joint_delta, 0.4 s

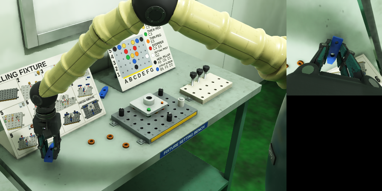R joints 120 -10 -10 80 22 -42 -105, 876 -194 59, 1 0 -100, 100 3 1, 28. Torso joints 700. Camera 488 776 913, 6 -85 -53, -100 -9 3

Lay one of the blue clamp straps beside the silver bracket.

R536481459533560472619472
